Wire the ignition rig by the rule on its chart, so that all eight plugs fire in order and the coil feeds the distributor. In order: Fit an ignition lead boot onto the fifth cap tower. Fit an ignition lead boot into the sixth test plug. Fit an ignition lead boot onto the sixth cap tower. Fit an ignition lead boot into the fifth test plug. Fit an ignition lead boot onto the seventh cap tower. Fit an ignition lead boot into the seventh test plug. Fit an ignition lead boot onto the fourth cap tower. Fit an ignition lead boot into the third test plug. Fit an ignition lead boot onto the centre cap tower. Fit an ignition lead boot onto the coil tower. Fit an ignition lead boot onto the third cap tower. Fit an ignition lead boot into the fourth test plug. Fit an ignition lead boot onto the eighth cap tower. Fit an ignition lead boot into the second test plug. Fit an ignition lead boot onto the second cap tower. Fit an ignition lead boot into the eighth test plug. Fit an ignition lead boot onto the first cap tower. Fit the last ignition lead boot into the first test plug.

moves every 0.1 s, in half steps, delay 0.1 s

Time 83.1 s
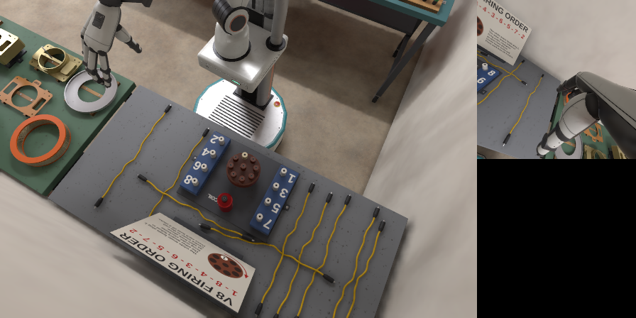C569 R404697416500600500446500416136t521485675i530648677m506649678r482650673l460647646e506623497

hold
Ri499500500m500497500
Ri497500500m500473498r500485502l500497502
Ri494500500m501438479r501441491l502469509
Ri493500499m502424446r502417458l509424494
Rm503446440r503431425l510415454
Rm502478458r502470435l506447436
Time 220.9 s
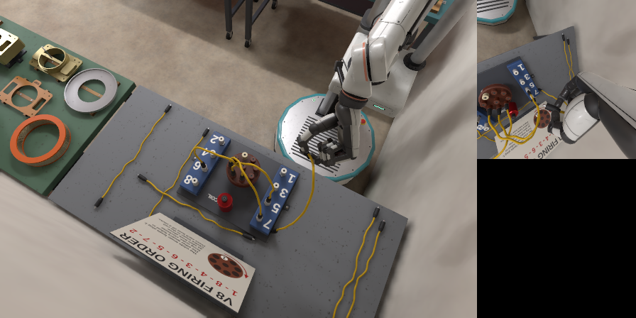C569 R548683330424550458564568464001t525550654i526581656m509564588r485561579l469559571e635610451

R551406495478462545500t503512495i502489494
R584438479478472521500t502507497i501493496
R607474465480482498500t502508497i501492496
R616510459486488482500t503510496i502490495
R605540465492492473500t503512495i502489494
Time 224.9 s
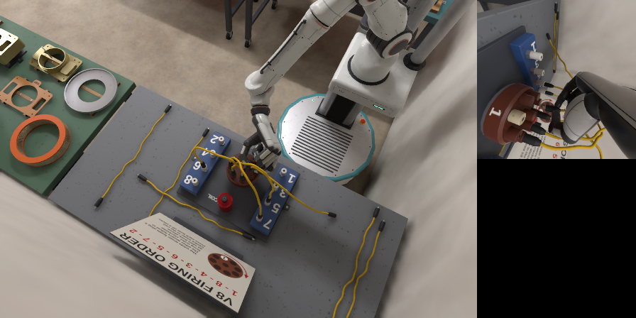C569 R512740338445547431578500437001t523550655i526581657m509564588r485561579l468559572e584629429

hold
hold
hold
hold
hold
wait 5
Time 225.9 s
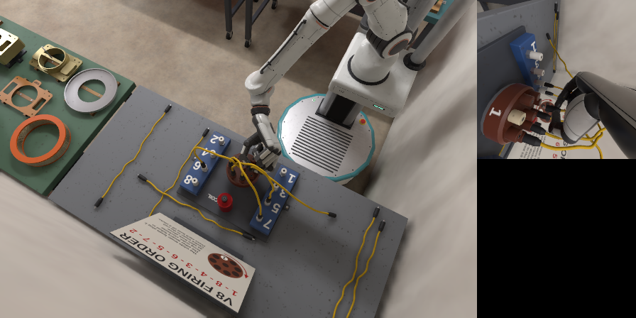C569 R512740338445547431578500437001t523550655i526581657m509564588r485561579l468559572e584629429

hold
hold
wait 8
R507502495
R509506490
R512510487
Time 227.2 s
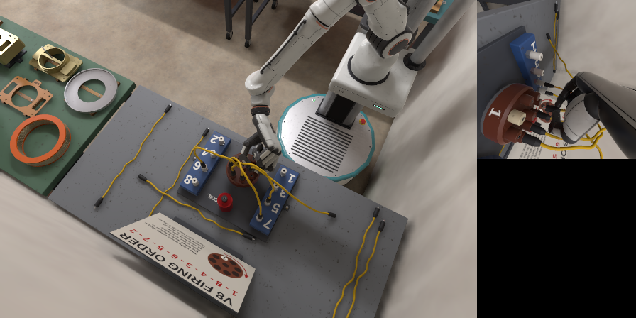C569 R513741338445547431578500437001t523550655i526581657m509564588r485561579l468559572e584629429

R509512487
R505510488
R501506487
R499504489
R500504492499500499500
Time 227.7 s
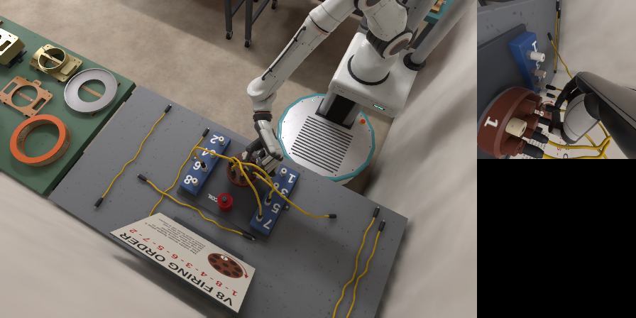C569 R514744333445547431578500437001t523550655i526581657m509564588r485561579l468559572e583631426

R499504501488500495500t503509496i502491495
R498504511480502490500t503511495i502489494
R495504517475502488500t504513495i503488494
R496504516475500488500t504514494i502488494
R498504511484500494500t504515493i502486492
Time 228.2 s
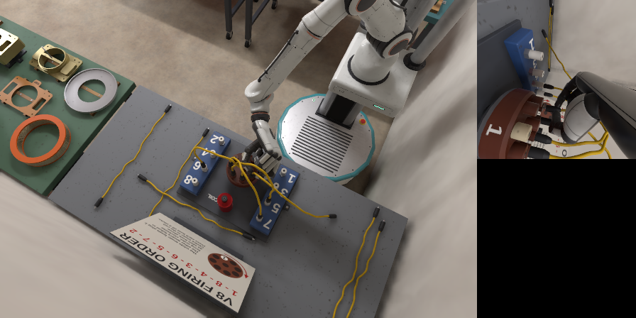C569 R513744334447541426577485437000t523551654i527580656m509564588r485561579l468559572e576637426

Rt504516492i502485491
Ri503485492
hold
hold
hold
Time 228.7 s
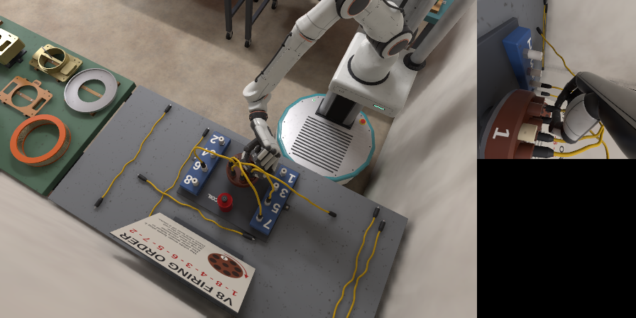C569 R513744335448539424576481438000t523551654i526580656m509564588r485561579l468559572e575638426

hold
hold
hold
R501508501497500497500
R499514501496500496500
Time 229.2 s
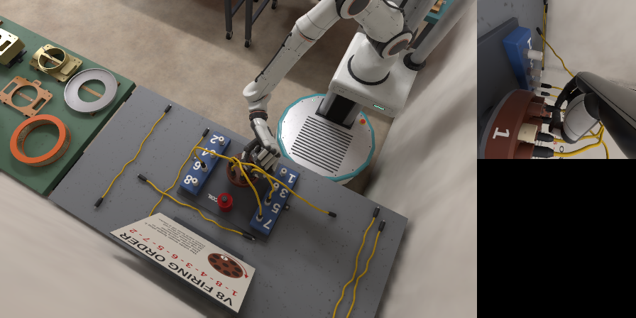C569 R513744335448539424576481438000t523551654i526580656m509564588r485561579l468559572e575638426

R499520501495500493500
R500522503495500493500
R500522503
R500520500
R500520500
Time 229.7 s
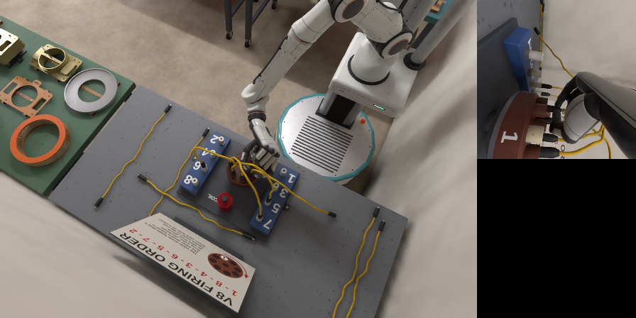C569 R513746335450538422576476439000t522551654i526581656m509564588r485561579l468559572e572641426

hold
hold
hold
hold
R501510501
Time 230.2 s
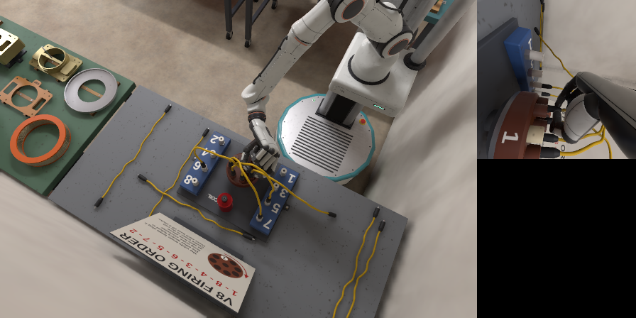C569 R513746335450538422576476439000t521552654i526581656m509564588r485561579l468559572e572641426

R503502500
R504498501
R504496501
hold
hold
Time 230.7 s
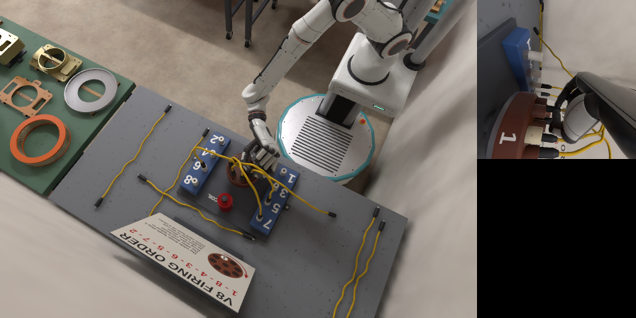C569 R513746335450538423575476439000t523551655i526580656m509564588r485561579l468559572e573640426

Rt502513494i502489494
Rt501504498i501496498
Rt500499500i500501500l500500501
R501498501t500499500l500500501
Rt501498500i500502500l501500500
Rt501498500i500502500l501500500
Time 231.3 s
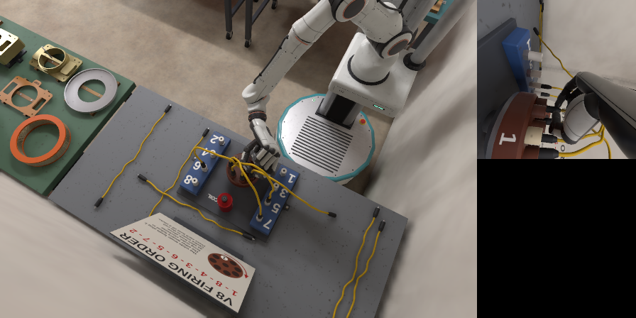C569 R513745335450538422575475439003t522549655i526582656m509564588r485562579l468559572e573640426

Rt501494500i499506499m500499503r500499502l501499501
Rt501494500i499507500m500499508l500500504
Rt501497500m500499508r501497508l501499505
Rm500500509r500498505l502497508
Rm499500508r500498509l502497507
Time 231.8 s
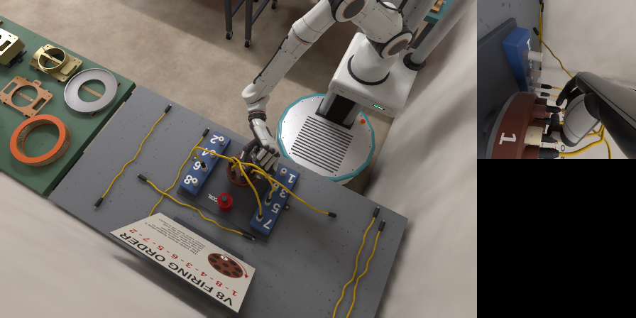C569 R513745335450538422575475439012t524543655i525589656m509563596r486559584l468558577e573640426

Rm499499507r500499507l500500504
Rm500500503r500499506l500500503
Rm500500502
R504498504m500500502
R510498512r500500501l501499501
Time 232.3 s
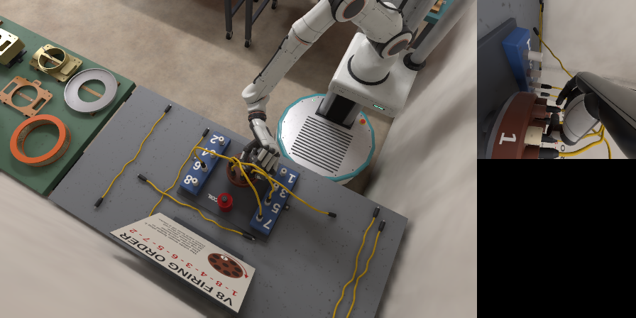C569 R513745335450538422575475439012t524543655i525590656m509562604r486557593l469556584e573640426

R519494523
R536484544
R555474558503496497500t500499500i499501500
R580466551511478488500
R600462529520460478500i500501500
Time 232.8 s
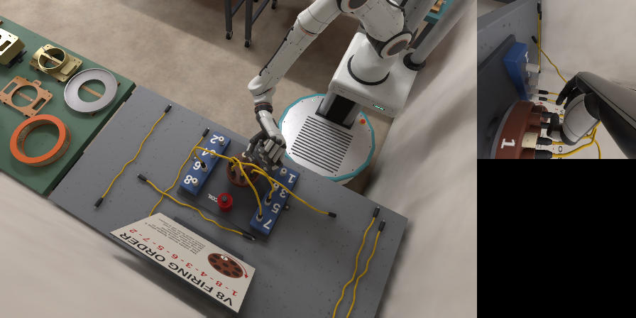C569 R521743344451539422576475440012t524543655i525590656m509562605r486557594l470555584e577634431

R609470494531446474500
R609480461539438478500
R606488440540438485500
R604494427539440493500
R607498419540442498500
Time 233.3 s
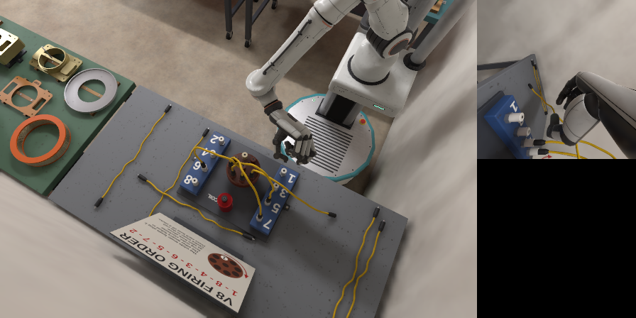C569 R555737339502569428594473477013t524543655i525591657m509562606r486557594l470555584e588629423

R606502413541446502500
R603512405544454508500
R595522402545462514500
R585534407542468519500
R572544412539472522500
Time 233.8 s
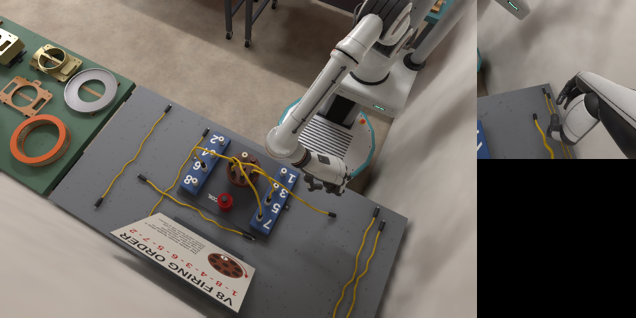C569 R581742319521591464598481510013t524543655i525591657m509562606r486557594l470555584e593637402

R559560424535476524500
R547576440529480524500
R536588454522484523500
R520590475511492515500
R505580494502498507500
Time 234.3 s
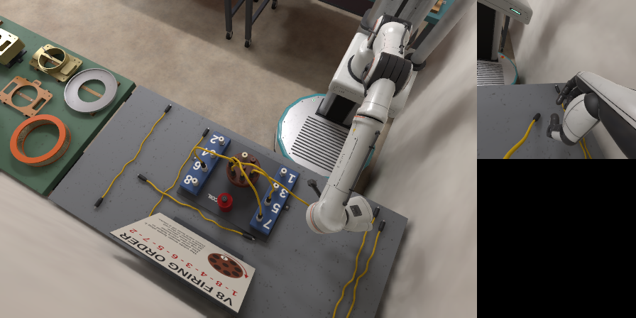C569 R596764301502600502595498530013t524543655i525591657m509562606r486557594l470555584e602667374

R497556503
R497532503
R496512502
hold
hold
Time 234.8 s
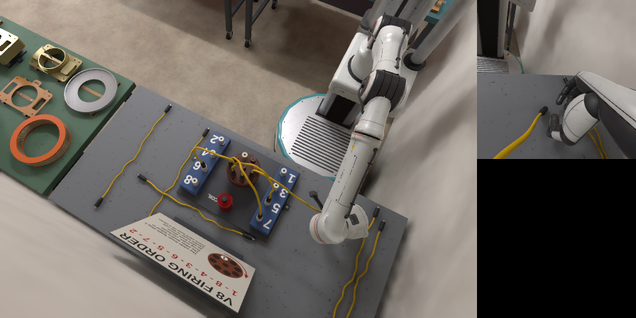C569 R596775301500600502595499530013t524543655i525591657m509562606r486557594l470555584e602671373

hold
hold
hold
R499498504
R497498506
hold
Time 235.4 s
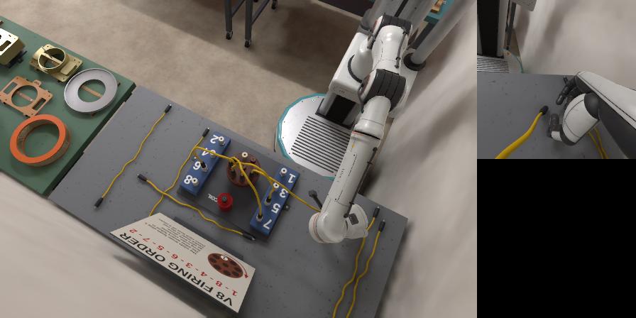C569 R596775301500600502595499530013t524543655i525591657m509562606r486557594l470555584e602671373

R499498501
hold
hold
R500488503497504497500
R500476506494508495500
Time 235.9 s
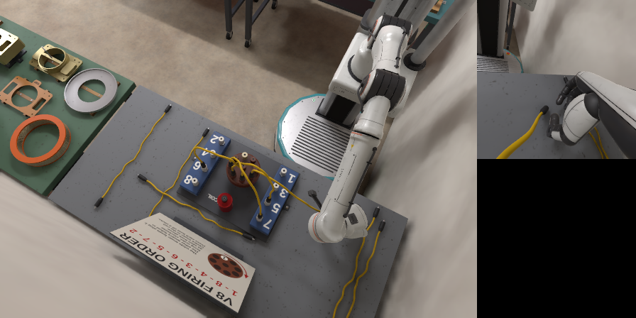C569 R595775301500600501595499530013t524543655i525591657m509562606r486557594l470555584e602671373

R499460507483518489500
R502450510472530483500
R501442514468540482500
R499448516465544485500
R499452516463548488500
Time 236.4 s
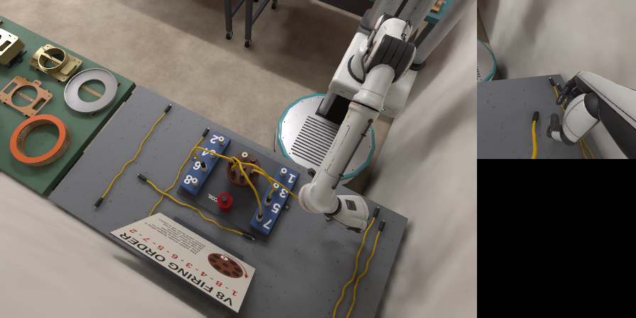C569 R597763302509597479600491505013t524543655i525591657m509562606r486557594l470555584e599652384

R499456516464550495500
R499460516466554499500
R502468515469554501500
R505476510473552505500
R507482504479550508500
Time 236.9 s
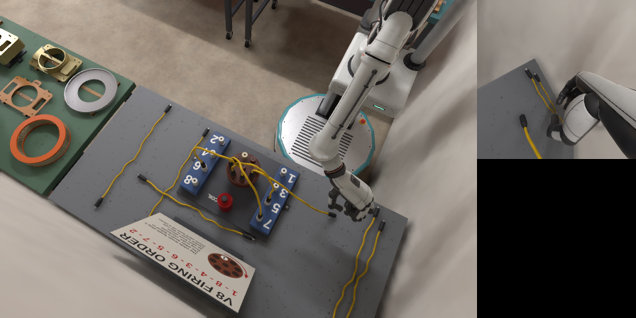C569 R596752303493585449590483460013t524543655i525591657m509562606r486557594l470555584e606628405

R509488502485546508500
R509492502489540509500
R507494501492536512500
R506492503495536512500
R506492503499534510500
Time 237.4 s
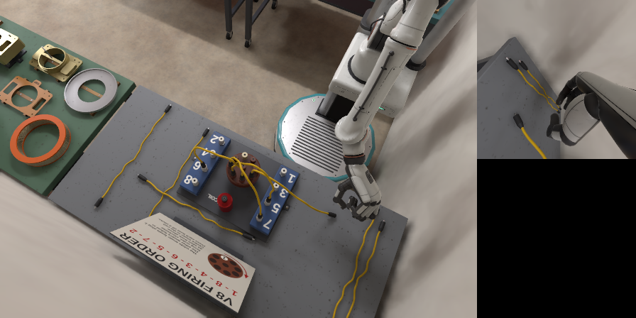C569 R595750303464578448568484429013t524543655i525591657m509562606r486557594l470555584e617620414

R503492503502530510500
R503492503503530508500
R506490503506528505500
R507490501507526504500
R503492500506526500500
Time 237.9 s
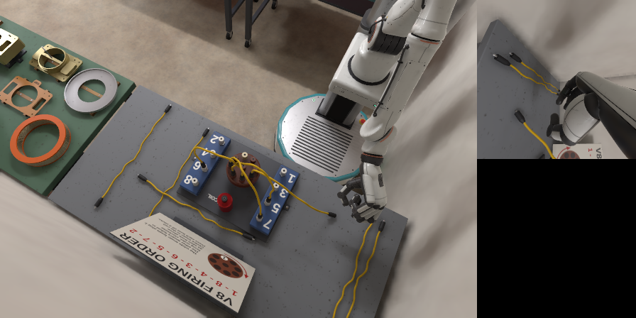C569 R595748305445577467544492410013t524543655i525591657m509562606r486557594l470555584e626617417

R500496500507528495500
R496500499507528493500
R492504500507528490500
R487510502505530486500
R486514501504532484500
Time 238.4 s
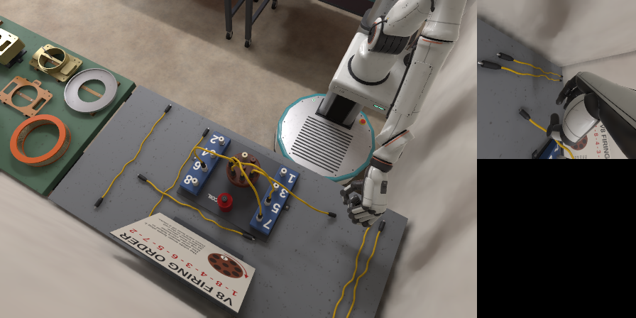C569 R593750306447584487517496402013t524543655i525591657m509562606r486557594l470555584e628618415

R483528501506534481500
R483546501507536477500
R482566502505528483500
R482580505502514491500
R485568505
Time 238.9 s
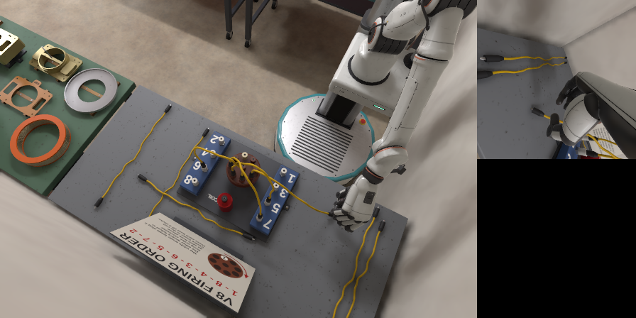C569 R590763307459591504491501400013t524543655i525591657m509562606r486557594l470555584e626623406

R490544502
R496518502497500500500
hold
hold
R499508501499502501500
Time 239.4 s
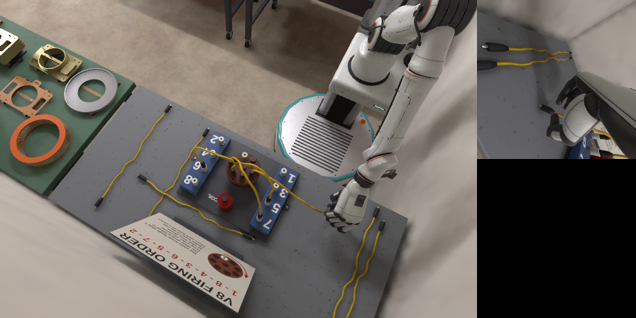C569 R588772308460592504490501400013t524543655i525591657m509562606r486557594l470555584e624628399

R497520503500504503500
R496526504
R496524504500502503500
R495518506
R499512504
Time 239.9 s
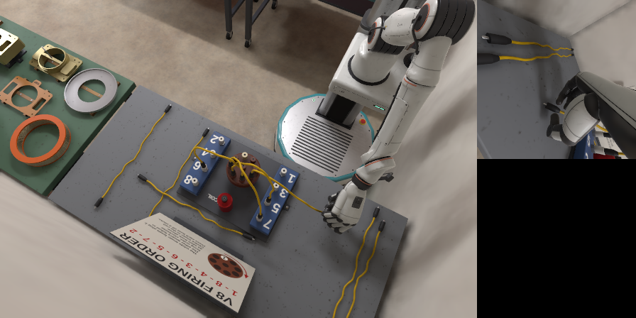C569 R587778308458591506488501401013t524543655i525591657m509562606r486557594l470555584e623631394

R499506504
hold
hold
Rt500503500i500497500
Rt500505500i500495500
Ri500495500
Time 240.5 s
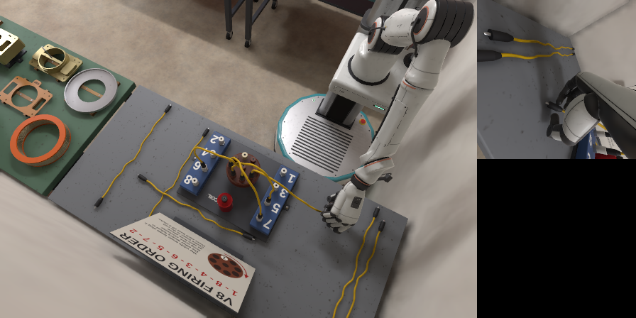C569 R587779308458591506488501401011t524544655i525590657m509562606r486557594l470555584e623632393

Rt500503500i500495500
Rt500502500i500495500
Ri501495500
Rt501503500i501494500
Rt500499499i500499499
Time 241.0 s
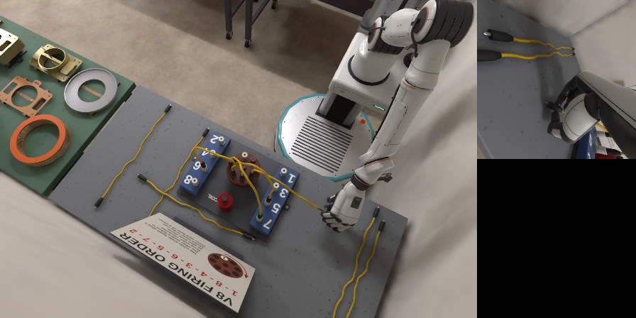C569 R587779308458591506488501401003t524548655i526583657m509562605r486557594l470555584e623632393

Rt501505497i501494496m500500498r500500498l500501499
Rt501511494i502489493m500499495r500500496l501501496
Rt502516493i503486492r500500496
Rm500500495r500500496l501501496
Ri502487494m500500495r500500496l501501497
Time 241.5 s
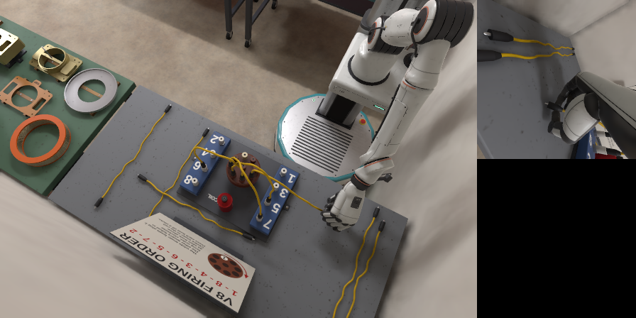C569 R587779308458591506488501401000t524551653i527581655m509561601r486557590l470556581e623632393

Rr500501496l501501497
Ri502486493m500500496r500501496l500501497
Rm500500496r500501496l500501497
R499496501
R496486502m500501496r500501496l500501497
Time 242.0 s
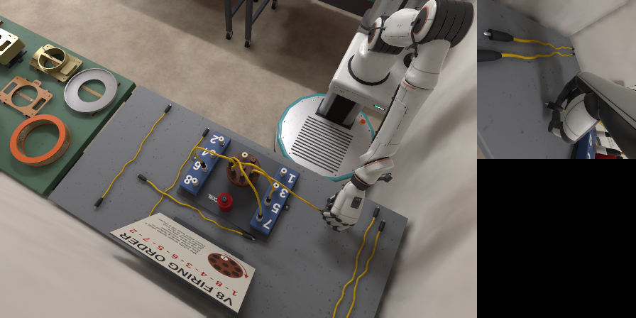C569 R587779308458591506488501401000t524551653i526581656m509561594r486558585l470558576e623632393

R492474503
R486460506
R479446511500498503500t502513495m500502498r499502498l500500499
R465430517501496511500
R452422526501494517500
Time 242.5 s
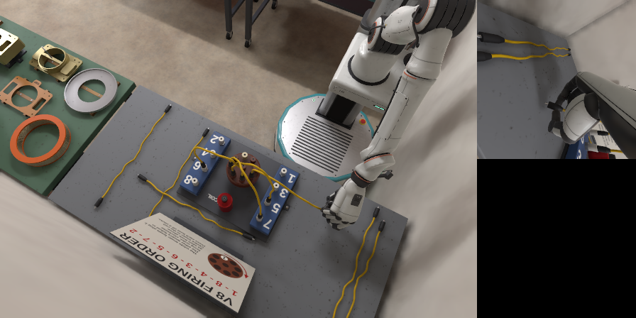C569 R583769309456590505489500401000t524551653i526581656m509564589r486560580l469559573e623625402

R441420535502494521500
R433422541503492524500
R424432550503492524500t502514494i503485492r500501499
R416446559503494524500
R411462565502494521500
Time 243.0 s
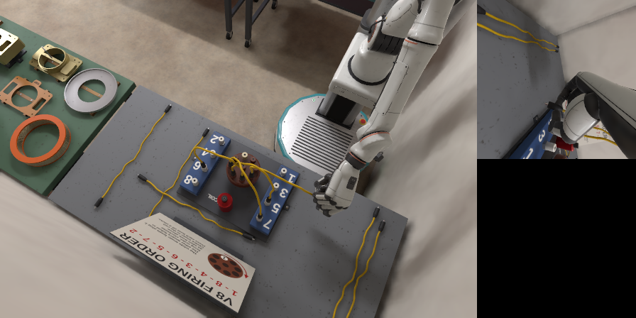C569 R566750318440580502496499400000t524551653i526581656m509564589r486560580l469559573e623618415

R411476565504494520500
R413492556501496517500
R421506542501498514500
R437522524
R452528508
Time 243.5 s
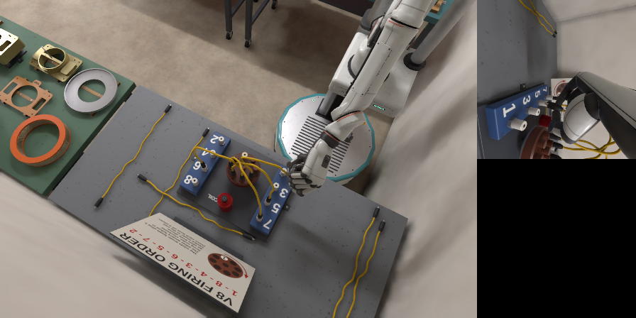C569 R541745333428569499502500400000t524551653i526581656m509564589r486561579l469559572e616617421

R466524502
R477514501
R490506502
hold
hold
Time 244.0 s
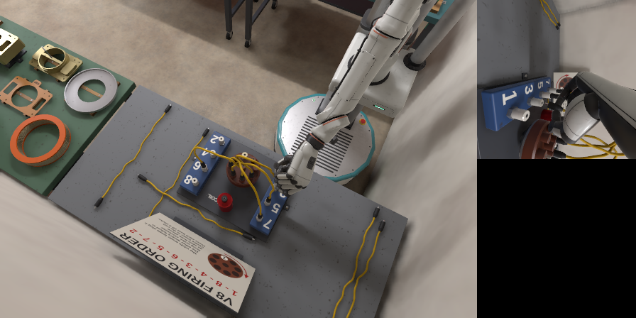C569 R534750333427569499501500400000t524551653i526581656m509564589r486561579l469559572e612620418

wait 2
R494502500
R490510496
R486516495
R487518496
R488514495
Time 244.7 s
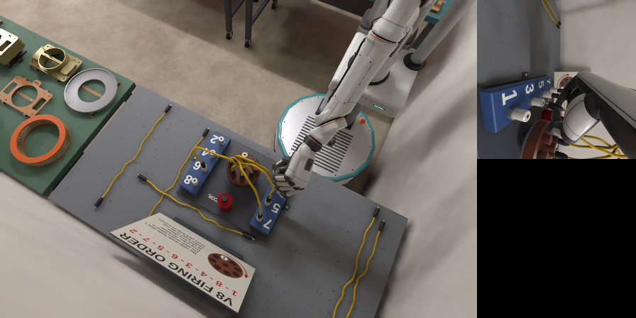C569 R532752332427569500501501400000t524551653i526581656m509564589r486561579l469559572e610621416

R490508493
R491504495
R494504497499500501500
R503500500496500513500
R513498504495500523500
